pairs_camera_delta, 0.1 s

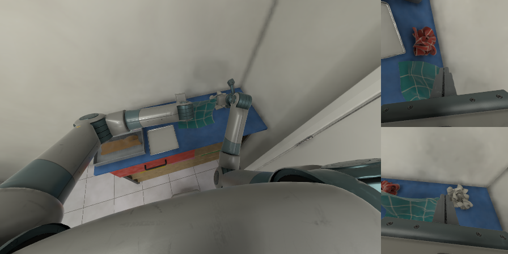R 177 -187 827, -16 -30 94, 98 -18 11, 2. L -65 -143 799, -17 -30 94, -14 -94 -32, 2. Base. Head -12 58. Camera 1610, 0 -53 -85

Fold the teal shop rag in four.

R: position x=-4 y=-9 z=+23 rotation rx=+0.1 ry=-0.1 rz=+0.1 grip=+1 | L: position x=-4 y=-9 z=+23 rotation rx=+0.1 ry=+0.1 rz=+0.1 grip=-2 | base forward=+0 left=+0 turn_left=+0.0
